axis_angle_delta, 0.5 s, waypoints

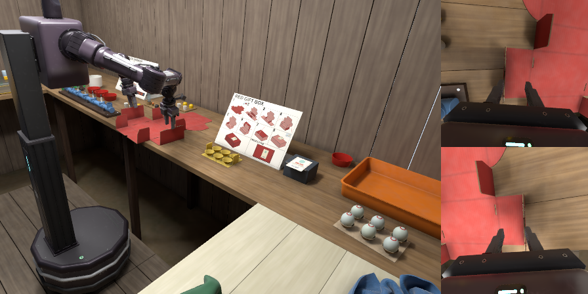R 477 -225 99, 12 15 -98, 1 -99 -15, 45. L 481 172 100, 12 -15 -98, -3 -99 15, 46. Base. Camera -384 -1446 698, 65 62 -44, 71 -70 6

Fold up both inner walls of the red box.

right position: 0.2 7.4 -3.9; rotation: 0.98 -0.15 0.16 6.4; gripper: 4.5
left position: 0.0 -7.4 -4.0; rotation: -0.98 -0.18 -0.10 5.9; gripper: 4.5
